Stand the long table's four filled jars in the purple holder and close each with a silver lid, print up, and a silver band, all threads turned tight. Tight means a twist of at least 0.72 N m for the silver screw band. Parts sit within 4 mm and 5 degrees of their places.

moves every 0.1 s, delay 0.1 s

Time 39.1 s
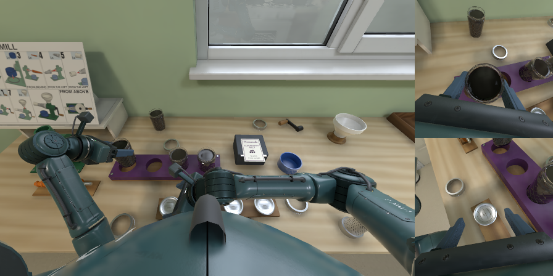C547 R469625298440578518528500596086e577590290 L423612339531575558588500453067e439616257 E500547

hold
hold
hold
hold
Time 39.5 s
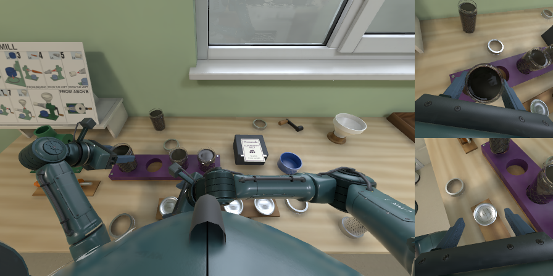C547 R469625298440578518528500596086e577590290 L424614336534575556585500448067e439617255 E500547

hold
L509499502e498501495
L519499504e497501492
L526499505e500501492
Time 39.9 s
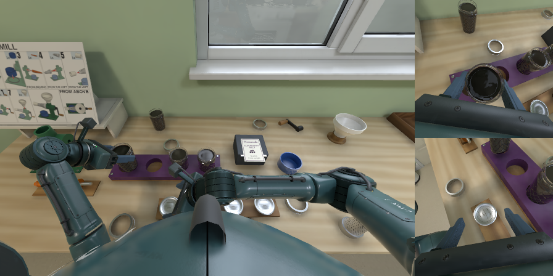C547 R469625298440578518528500596086e577590290 L426614337534575556585500448067e439617254 E500547

L530499506500500499500e499502492
L532500506e504501495
L532502506e505501495
L524509504e505502491
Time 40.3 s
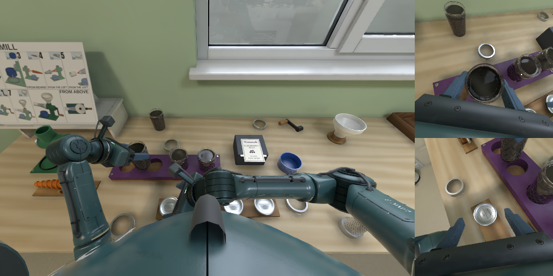C547 R469625298440578518528500596086e577591290 L438615339535575556585500448067e439617251 E500547

L513518502e504502488
L504520500e503502487
L501517500e495502488
L500512499e494501491
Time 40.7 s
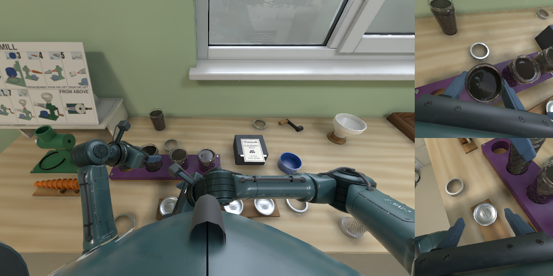C547 R469625298440578518528500596086e577591290 L445621341535575556585499448067e441618247 E500547

L499508500e497501495
hold
L499502500500500500500
hold
